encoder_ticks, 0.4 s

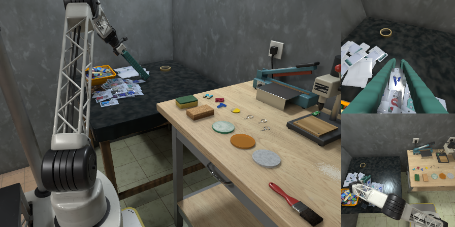R joints -66 43 77 -43 49 86, 702 923 793, 59 6 -80, 11 -99 1, 23. Torso joints 232. Camera 70 -760 1421, 39 79 -47, 89 -46 -2
1297,2535,2927,1555,2604,3024,23,232

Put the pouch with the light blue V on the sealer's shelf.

1291,2533,2953,1534,2583,3056,23,232
